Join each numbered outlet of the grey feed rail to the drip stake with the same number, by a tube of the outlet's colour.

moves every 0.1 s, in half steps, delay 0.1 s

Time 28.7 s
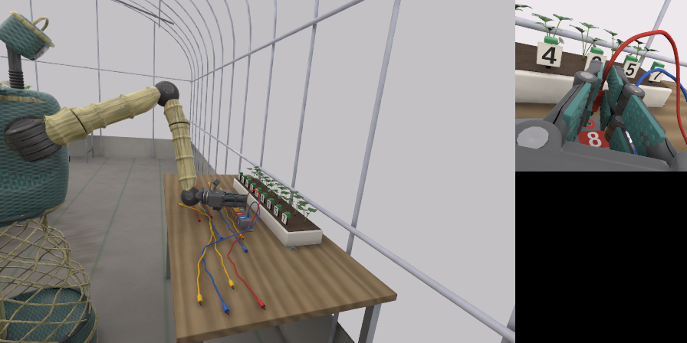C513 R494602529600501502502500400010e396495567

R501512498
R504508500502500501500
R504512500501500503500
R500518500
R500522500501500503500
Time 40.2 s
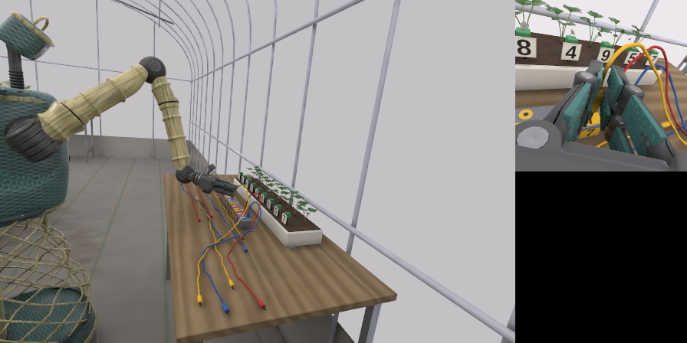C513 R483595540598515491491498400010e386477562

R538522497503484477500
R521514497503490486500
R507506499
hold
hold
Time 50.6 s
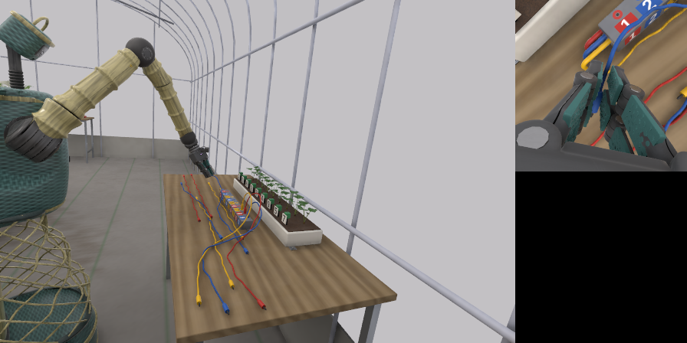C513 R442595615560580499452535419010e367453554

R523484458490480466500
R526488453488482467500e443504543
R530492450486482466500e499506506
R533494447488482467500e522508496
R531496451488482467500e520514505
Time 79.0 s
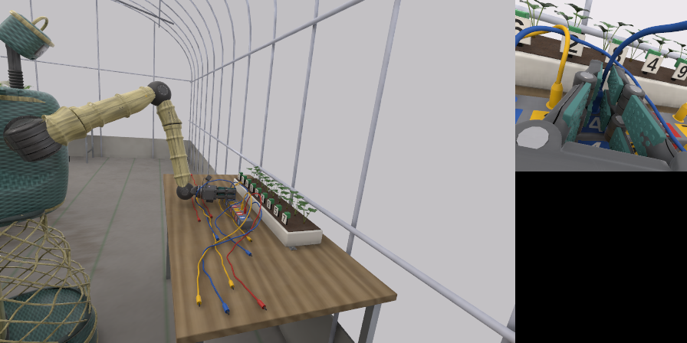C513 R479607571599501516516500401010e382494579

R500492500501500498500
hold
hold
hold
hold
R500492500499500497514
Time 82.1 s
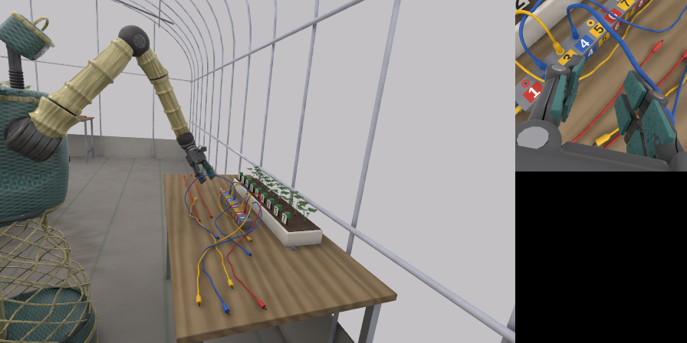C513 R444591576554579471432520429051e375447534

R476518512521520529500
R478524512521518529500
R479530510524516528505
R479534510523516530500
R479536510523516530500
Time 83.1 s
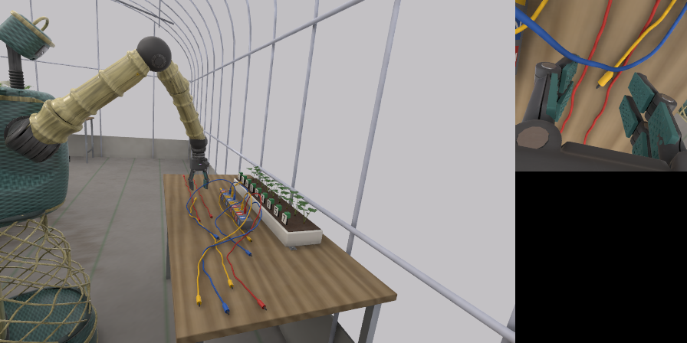C513 R433606582503600499410502457060e408465500

R496502503
R497500501500500500500
hold
hold
hold
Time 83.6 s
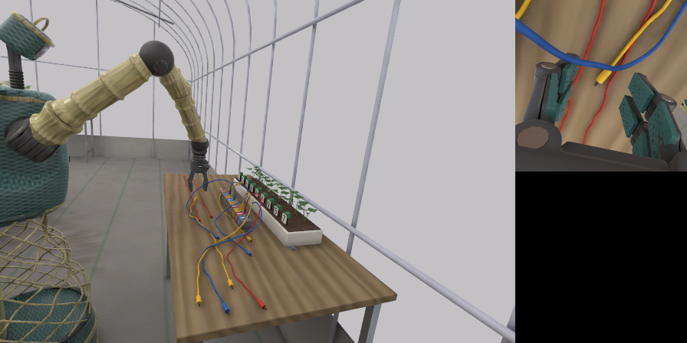C513 R433607582500600500409500459060e409466499

hold
R498500499500508500497
R497500501500516500494
R494502504500526500500
R491502504500532500496
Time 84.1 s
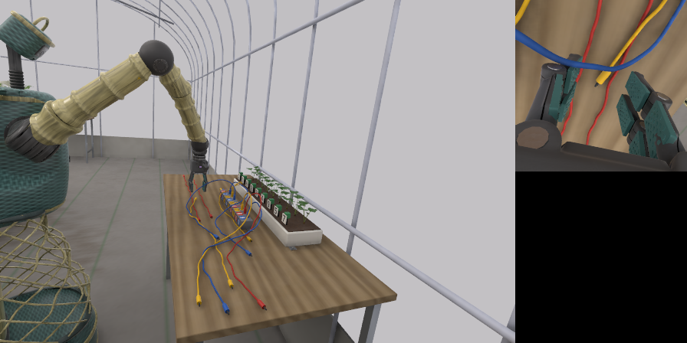C513 R433607582500600500406500466054e407465501

R492502503500536500500
R492502503500536500500
R494502504500528500500
R496502503500518500500
R497500501500510500500
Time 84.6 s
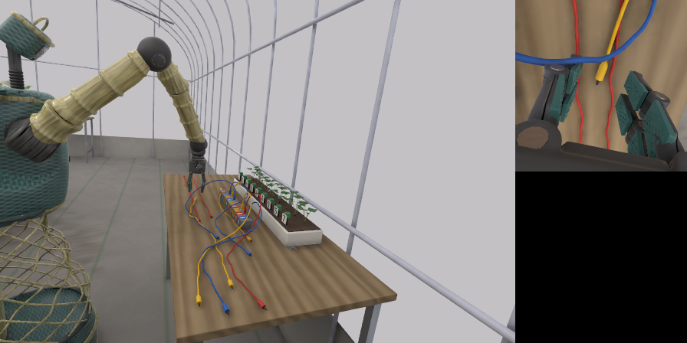C513 R431608583500600500400500495050e403461507

R498500499500504500497
hold
hold
hold
hold
R500498500500500500470
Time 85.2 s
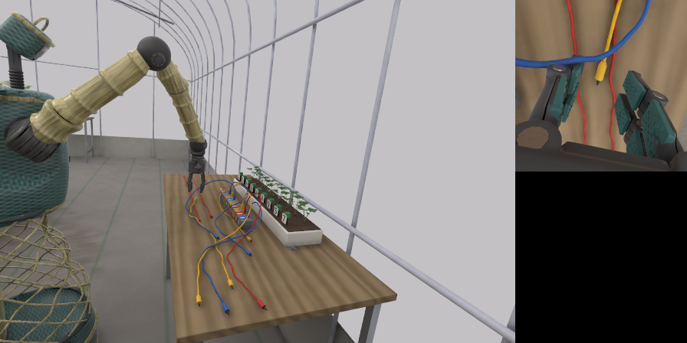C513 R431608583500600500400500498047e403461507

hold
hold
hold
R499508497500498500500
R499522493498496499500
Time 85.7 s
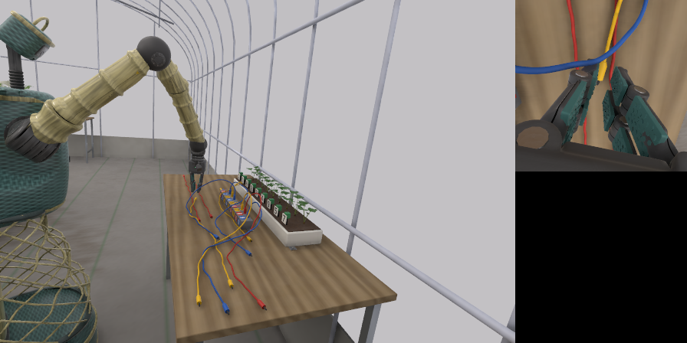C513 R431608583500600500400500498017e403461507

R500534487498496499500
R501540485e516520504
R502534483e516518499
R503518486e506506496
R500506491
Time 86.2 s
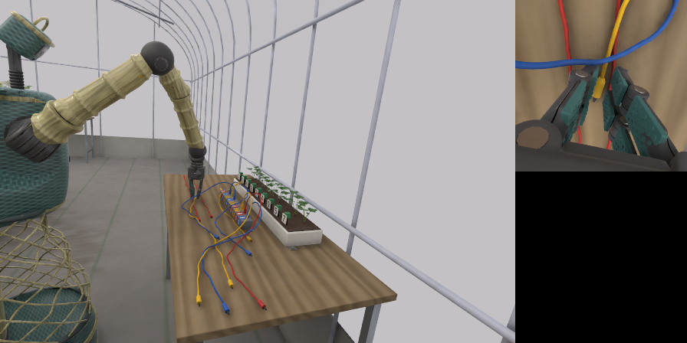C513 R431617579500600500400500495017e406465508

R497504496
R498510499
R500518500
R500518500
R500514500
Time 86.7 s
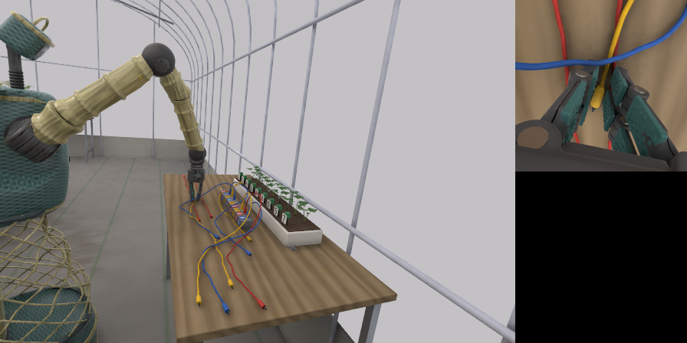C513 R431620578500600500400500495017e407466510

R500514500500500500483
hold
hold
hold
hold
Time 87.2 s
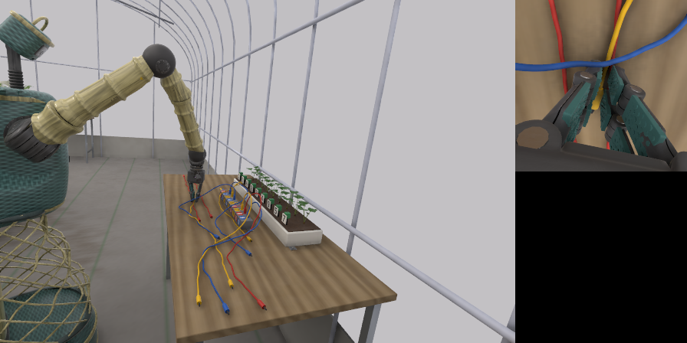C513 R431620578499600500400499495010e407467509

hold
R507498499498496495500
R510484498494492490500
R511468496486486484500
R511454492481482479500
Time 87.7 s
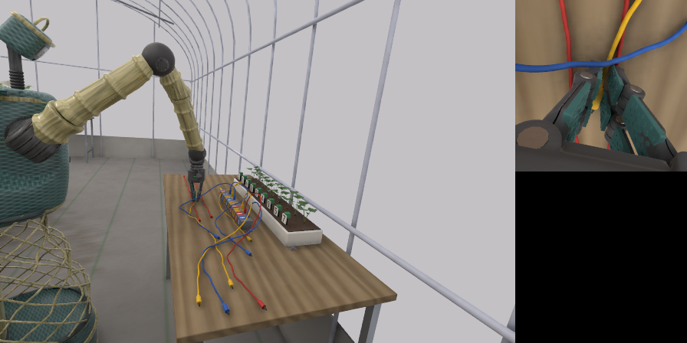C513 R433617578505600496401505489010e403463514

R513452491480478477500
R515456492479478476500
R518458491479478476500
R515458492479478476500e434466556
R516458490479478476500e434472556
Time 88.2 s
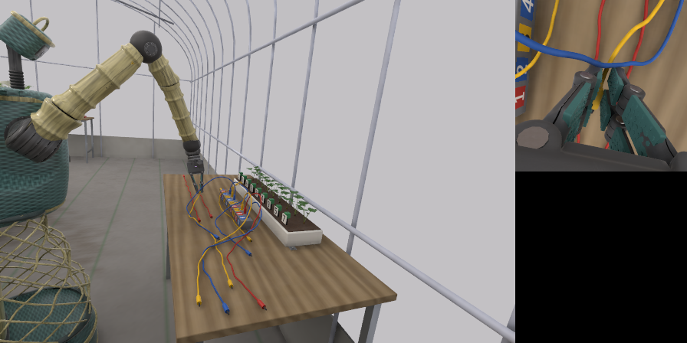C513 R437605575529594481408522467010e385451529

R522464488478478478500e433478562
R524468488478478478500e431484566
R524470488479478476500e429490570
R527474487479476476500e430496572
R530478486479476476500e433504576
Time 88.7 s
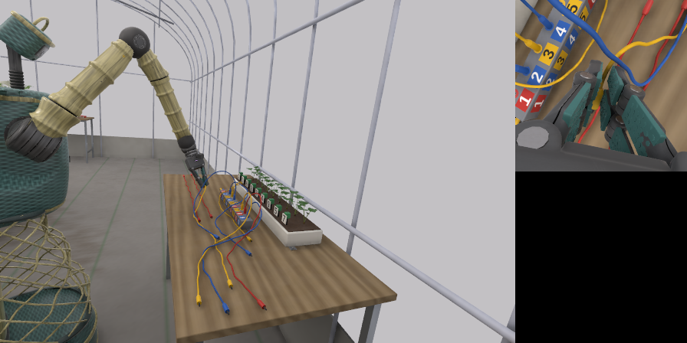C513 R443597572553580473423531444010e367447545

R533482483480478477500
R534484481480478477500
R535486480479478476500e454526569
R538490479479478476500e489526539
R542496479480478477500e508528529
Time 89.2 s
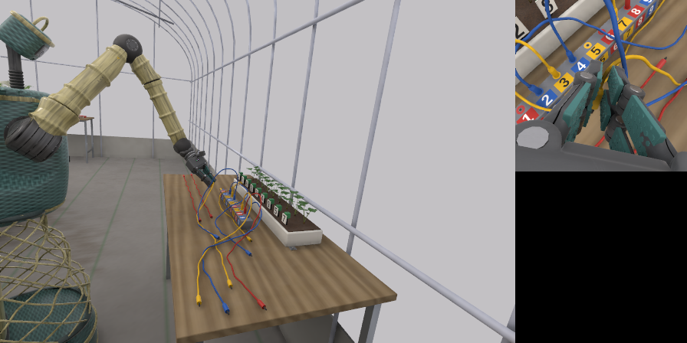C513 R453592567574562473444533424010e355452562

R543498477481478475500e515530528
R540498482480476474500e538528508
R539500484479476476500e548528497
R542506483480478477500e542536510
R540506487480478477500e532544525
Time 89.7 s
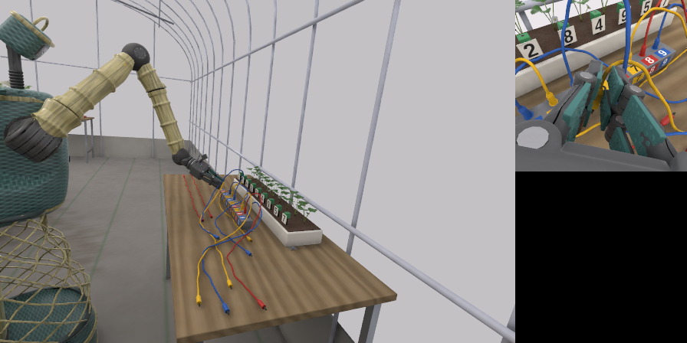C513 R465593562590540481469527409010e364460565

R538506492479478476500e531552531
R537510494479478476500e532558534
R539514493480476477500e531564536
R539518497480476477500e531570536
R538518501479478476500e535578533
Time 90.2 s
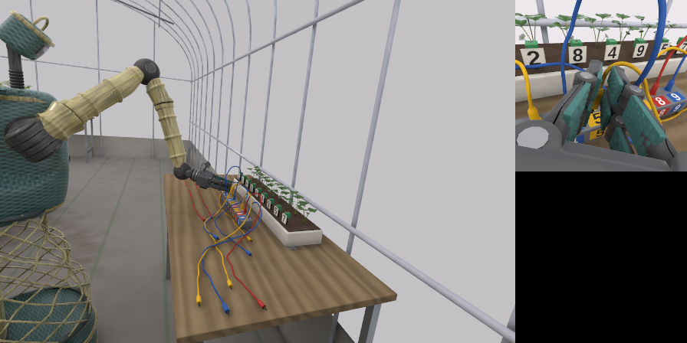C513 R475596560598517496494513401010e372475574

R536520505480478477500e533578532
R529516501485482481500
R520512501489488486500
R508504502495494493500
hold
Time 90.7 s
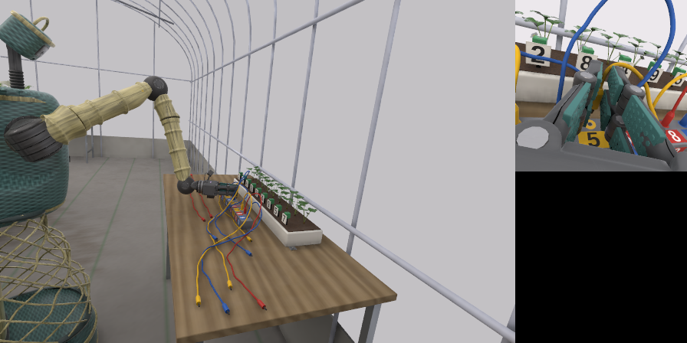C513 R482600561600502508508500400010e378490580

hold
hold
R500500500
hold
hold
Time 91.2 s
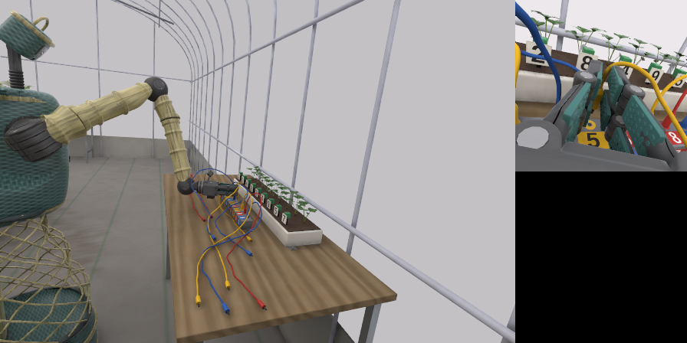C513 R482599561600502508508500400010e378490579

hold
hold
hold
hold
hold
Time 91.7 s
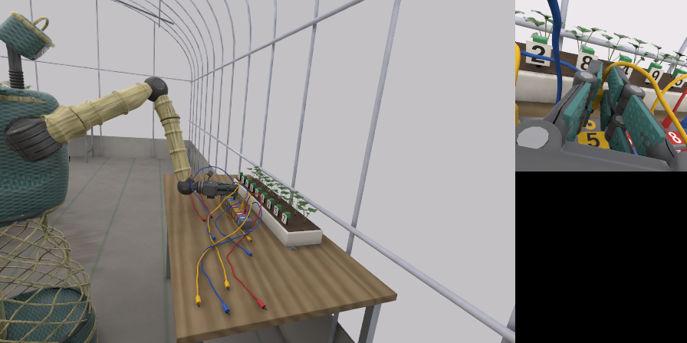C513 R482599561600502508508501400010e378490579

hold
hold
R496510498
R496520496498500499500
R497522496
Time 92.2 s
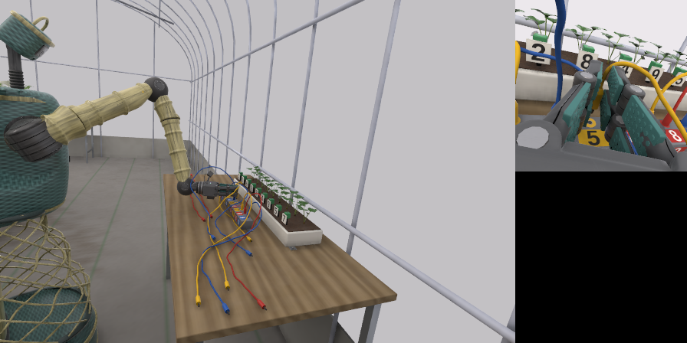C513 R482601560600502508508500400010e378491580

R500516500
R502510501
R503508499
R503510499
R500510500501500503500
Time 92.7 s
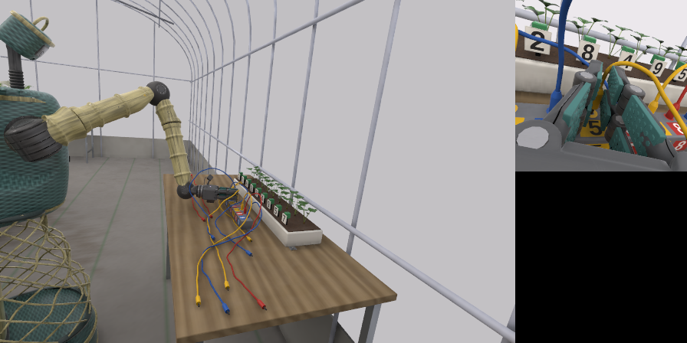C513 R482605560600502508508500400010e380495581

hold
hold
R500510500
R500516500
R500520500498500504500
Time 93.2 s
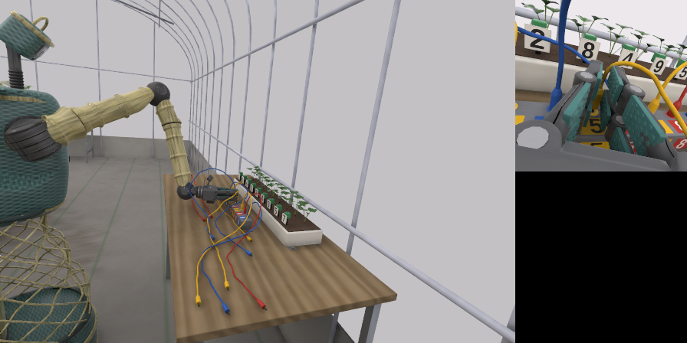C513 R482606560600502508508500400010e380495581

R502524501
R502528501499500506500
R503530499
R503530499
hold
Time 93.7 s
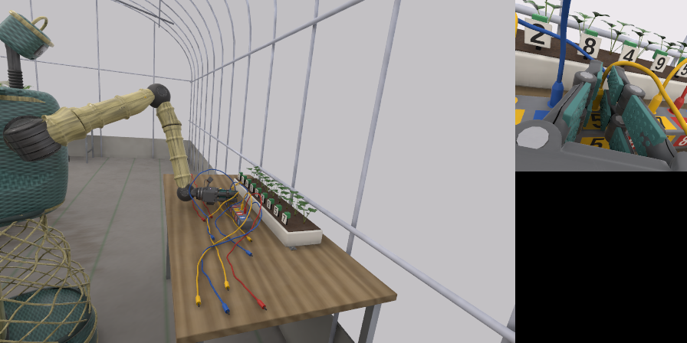C513 R482607560600502508508500400010e381497581

hold
hold
R500514500500500504500
R500506500499500502500
R498498499500500500500
R498492499
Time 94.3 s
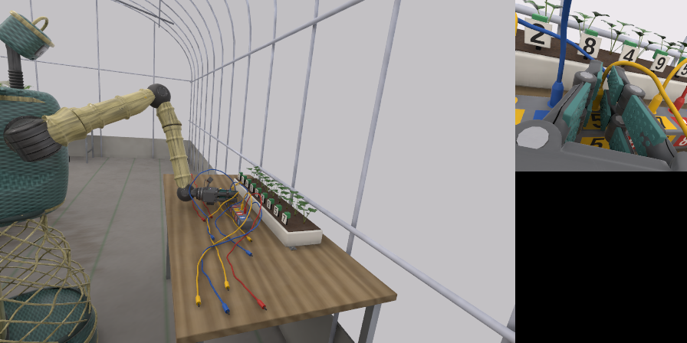C513 R482607560600502508508500400010e381497581

R498492499499500497500
R498492499499500497500
hold
hold
hold
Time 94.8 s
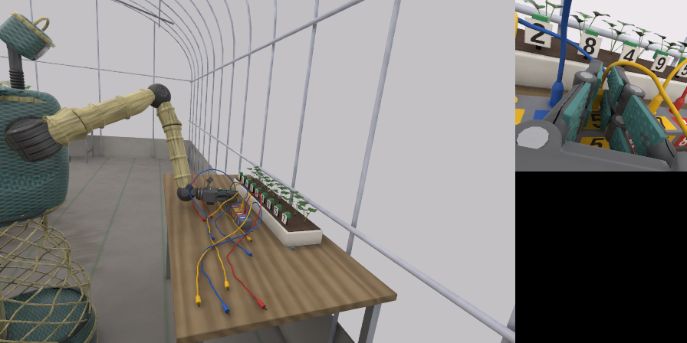C513 R482607560600502508508500400010e380497581

R498492499501500498513
hold
hold
hold
R488502501
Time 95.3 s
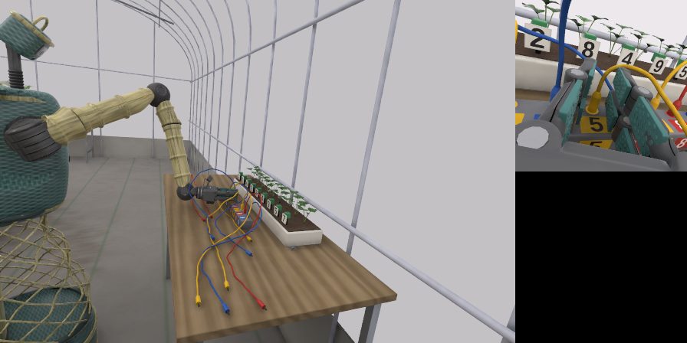C513 R482606560600502508508500400023e380496581

R470496498e489492504
R444486496499500502500e476474503
R424476495498500508500
R414468493498500517500e462414474
R410460493497500523500e470388444
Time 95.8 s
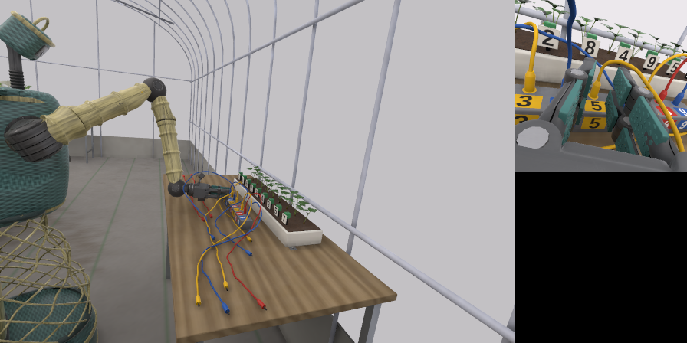C513 R466602559599508508508500400023e373485580

R423462493500500522500e466398447
R442472495500500518500e463428468
R464484500499500511500e473458482
R484492501
hold
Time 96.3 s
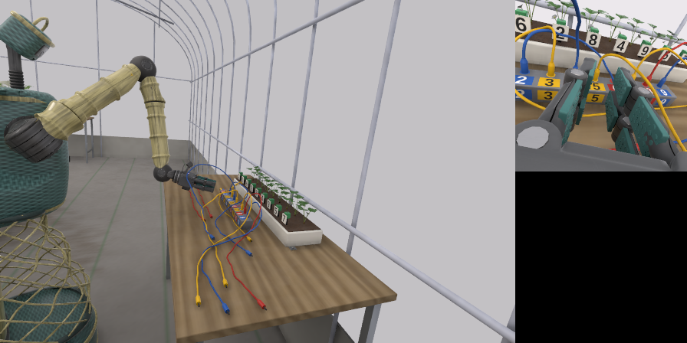C513 R453595558597521508508500400023e366469572

hold
hold
hold
hold
hold
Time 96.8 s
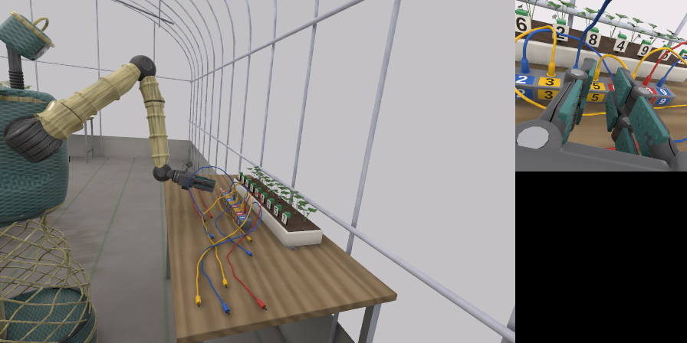C513 R453595558597521508508500400023e366469572

R500500500
R497498505499500502500
R489494521498500508500e485478490
R480490544499500515500e489454463
R469484565498500521500e478438451
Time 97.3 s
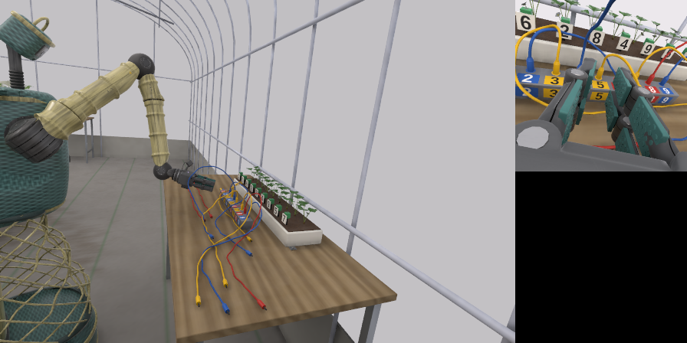C513 R451595563596526508508500400023e364464569

R463482582498500526500e452436462
R459480589499500529500e460438455
R458478593499500529500e467444454
R460480588498500530500e453454474
R463482582497498528500e444468492
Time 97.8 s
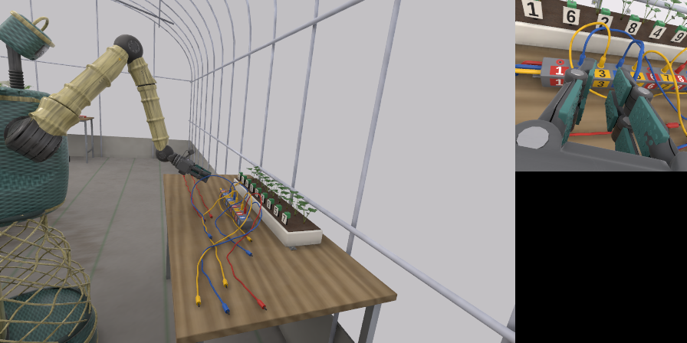C513 R441590585587549506507500400023e352449560

R468484569498498521500e472476484
R478490545499500515500e502484474
R494496517
R501500503
hold
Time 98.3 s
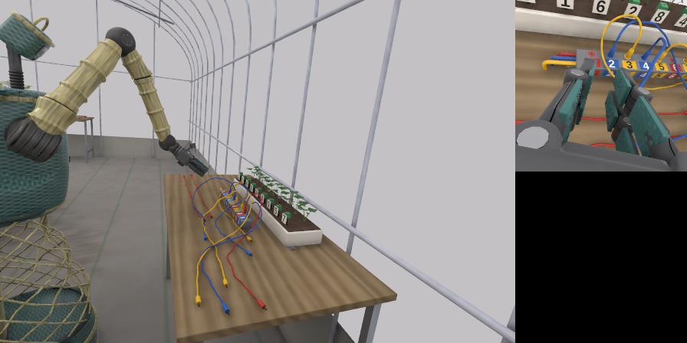C513 R436588595580559506508500400023e349446557

hold
hold
R495500520504506504503
R485500544506514510505e497504505
R474500570508520515500e499506511
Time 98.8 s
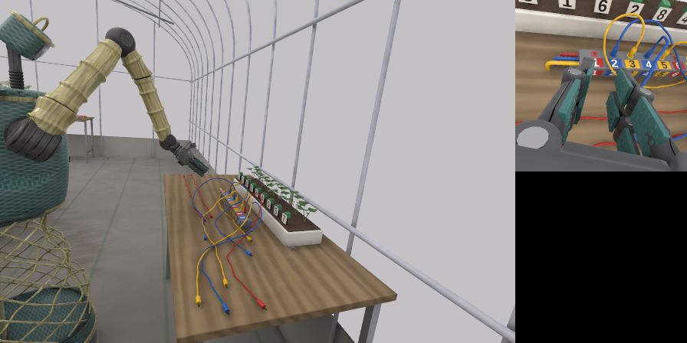C513 R434587600579561504503502400028e348446557

R468502587512526520504e506512514
R465500596514530521500e521516511
R464500598514530521503e541522503
R465502596514530521500e552528504
R467502597514530521504
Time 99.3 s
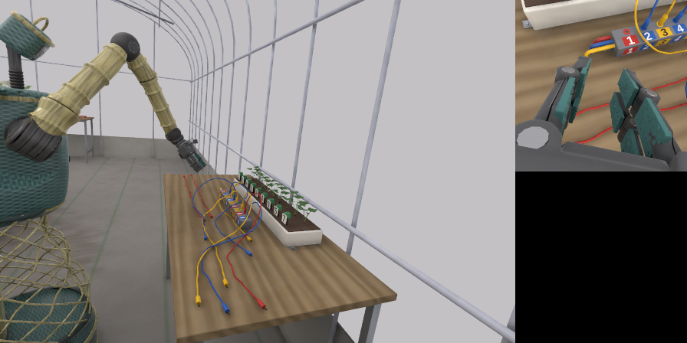C513 R425588625566575493475512404035e356451560

R466502599514530521500
R464502598514528521503
R465500596516528522500
R467500597516530522504e538550526
R467500597514530521500e534556531
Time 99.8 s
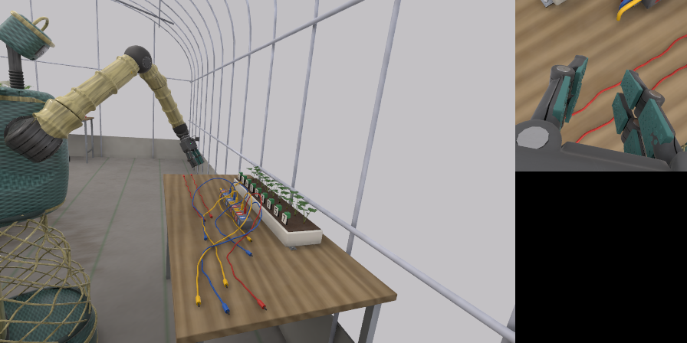C513 R416588651547587487447516417046e366463567

R465502596514528521503e526558538
R464502598514528521500e518558540
R466502599515530519504e514562543
R467508597515530519500
R467518593514528521503
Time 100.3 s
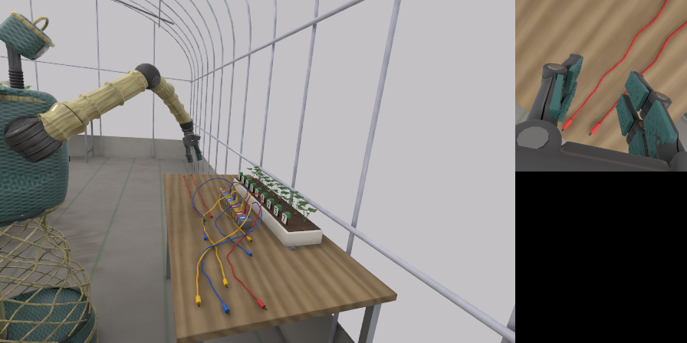C513 R406589677526596488424513437052e370480578

R469530583514528521500
R474542574517530520504
R478556561515530519500
R482564549515528519500
R489560535512524515500
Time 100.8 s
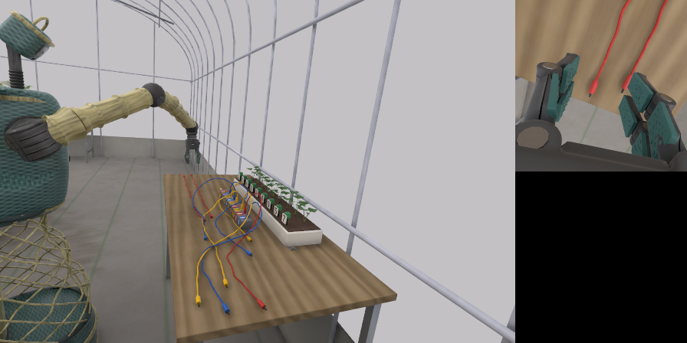C513 R399600696505600496408503461059e373500588

R495548520509516509500
R496526507504508504500
R499508502
hold
hold
R500500500
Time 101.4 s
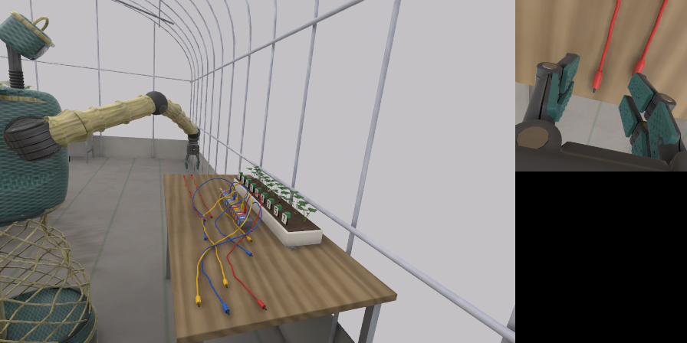C513 R398607699500600500405500468059e375505589

hold
R500512500500498500461
R501534498
R502554496502496501500
R502560496e513532502
R502550496501498498500e511528501
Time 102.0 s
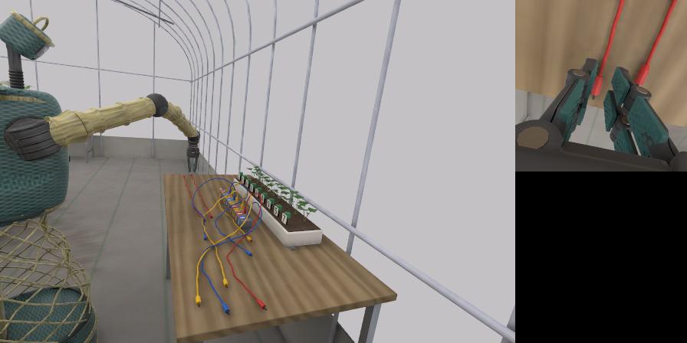C513 R399615699499600500406500466020e376511590

R501534498e504520504
R500514500
hold
hold
R500506500500500500480
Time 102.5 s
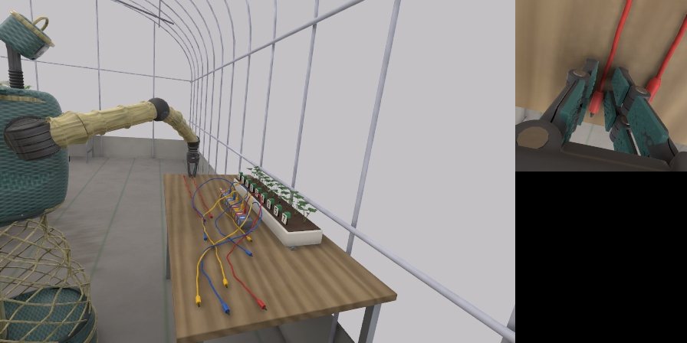C513 R399621698500600500406500466020e377513591

hold
R500504500
hold
hold
hold
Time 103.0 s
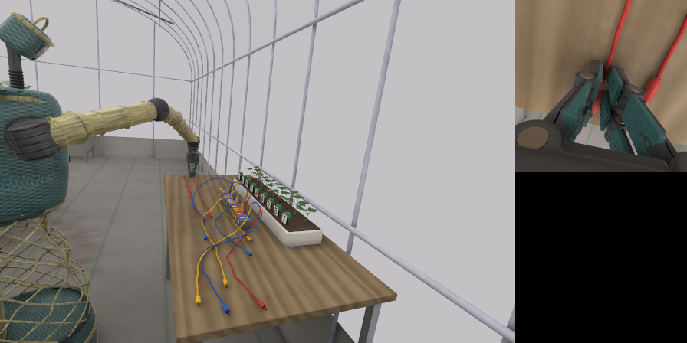C513 R399621698500600500406500466010e377513591

R502484496497498496500
R505462491495494493500
R510434480488490483500
R514420471483486476500
R517424471479484471500
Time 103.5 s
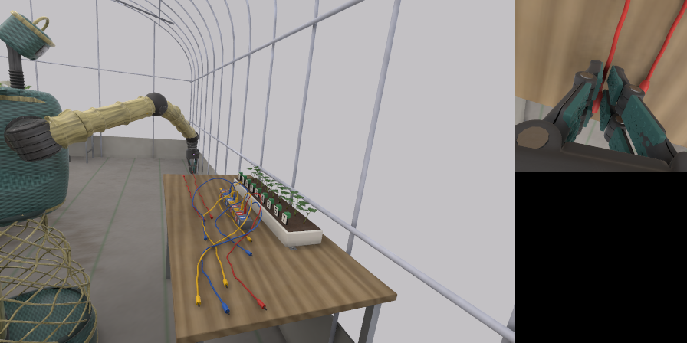C513 R401609694511599494409508459010e372503590

R518438469479484471500
R522452460479484471500
R528458449479482471500
R533464438478482473500e468450488
R539470428478482473500e488452478
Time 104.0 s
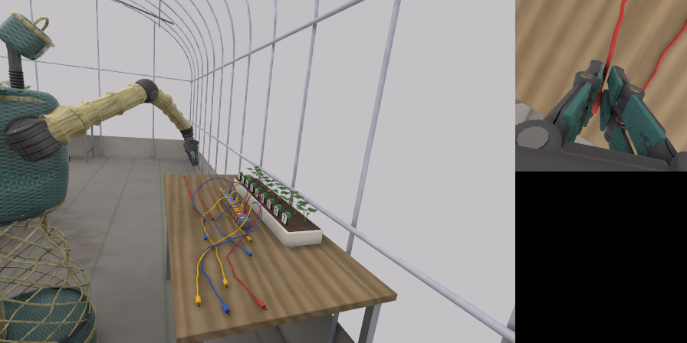C513 R408596683538590480421521442010e361489590

R546478418478482473500e502452470
R549484411480480474500e497450471
R550492409481480475500e486452475
R547494412481480475500e501460471
R546496413480480474500e502466474
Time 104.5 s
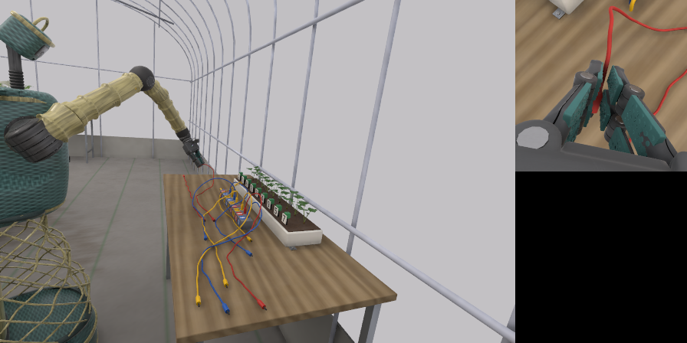C513 R420592660562574475439526425010e360477582

R548498414481478475500e492468480
R545498415481478475500e504472475
R544494417481478475500e503472477
R547498416483476476500e484474487
R546498418483476476500e493478483
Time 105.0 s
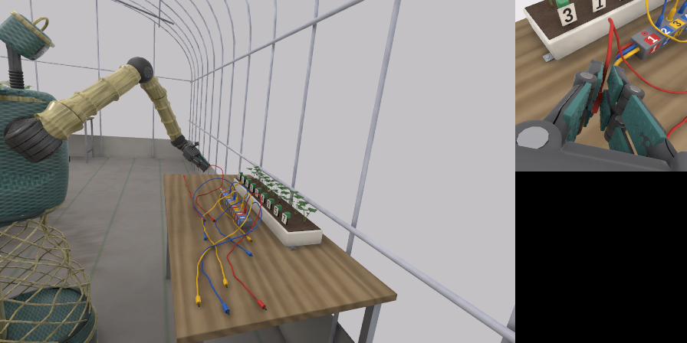C513 R433592637582554480463524410010e359469576

R541496418486476475500e512484477
R546496418486476475500e508486484
R546498418486474475500e493490496
R542496421486474475500e490496502
R541496422488474476500e498502504
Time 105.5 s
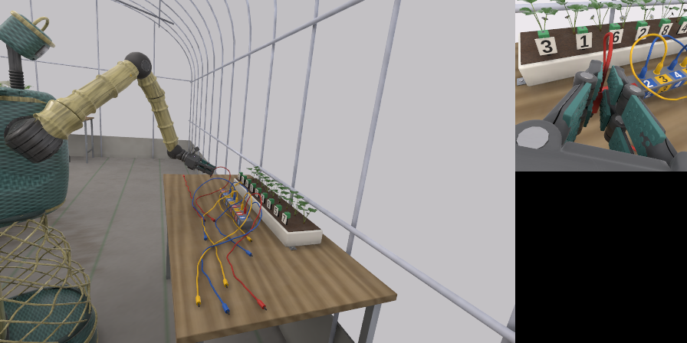C513 R445591615595532496490517402010e360465573

R545500424488474476500e511510505
R549508438488474474500e524526510
R554516455490474475500
R560524479490474475500
R561530495490474475500
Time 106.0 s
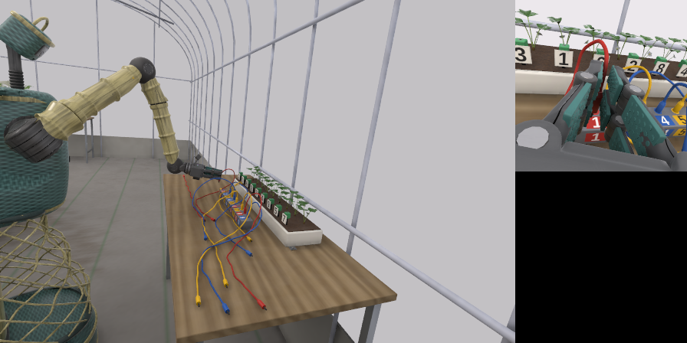C513 R459594601598511518517506402010e367474576

R551530506493478479500
R536524509496486485500
R517512506499494493500
R505502503499498497500
hold
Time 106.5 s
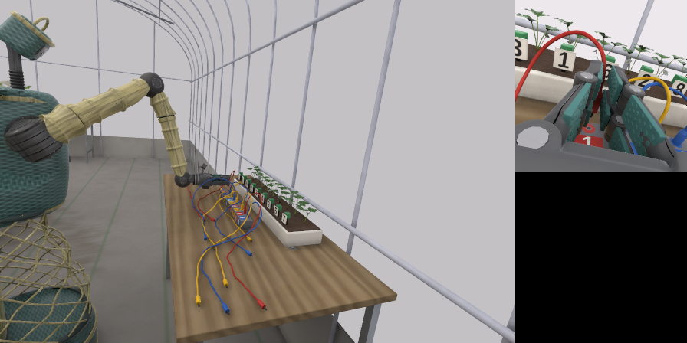C513 R468599603596500529529500404010e373485580

hold
hold
hold
hold
hold
